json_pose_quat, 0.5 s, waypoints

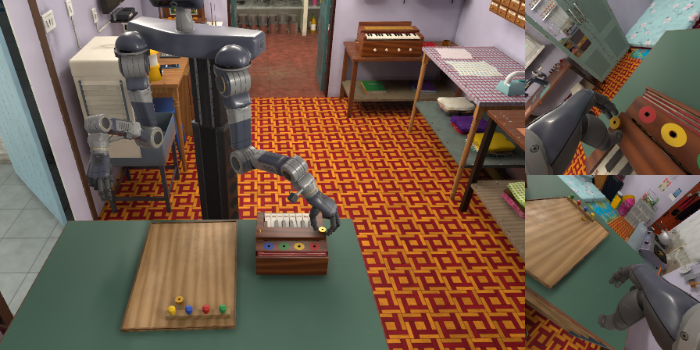R 440 -118 998, 0 0 -100, 86 50 0, 64, tips 15 7 125, 24 86 125, 6 86 125, -10 40 66, -22 39 59. L 271 621 937, 0 0 -100, 5 -100 0, 29, tips 14 -25 124, 24 -69 126, 7 -69 126, -10 -40 66, -21 -39 59. Base. Camera 1336 857 1890, -76 -32 -56, -39 92 0
{"right": {"position": [0.440, -0.118, 0.998], "rotation": [0.000, -0.499, -0.867, 0.000], "gripper": 0.064, "thumb": [0.015, 0.007, 0.125], "index": [0.024, 0.086, 0.125], "middle": [0.006, 0.086, 0.125], "ring": [-0.010, 0.040, 0.066], "little": [-0.022, 0.039, 0.059]}, "left": {"position": [0.271, 0.621, 0.937], "rotation": [0.002, 1.000, 0.025, 0.002], "gripper": 0.029, "thumb": [0.014, -0.025, 0.124], "index": [0.024, -0.069, 0.126], "middle": [0.007, -0.069, 0.126], "ring": [-0.010, -0.040, 0.066], "little": [-0.021, -0.039, 0.059]}, "base": [0.000, 0.000, 0.000]}

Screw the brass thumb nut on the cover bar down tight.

{"right": {"thumb": [0.015, 0.008, 0.125], "ring": [-0.010, 0.040, 0.065], "little": [-0.021, 0.039, 0.059]}, "left": {"position": [0.273, 0.622, 0.935], "rotation": [0.002, 0.950, 0.313, -0.001], "gripper": 0.028, "thumb": [0.015, -0.025, 0.125], "ring": [-0.010, -0.040, 0.065]}}
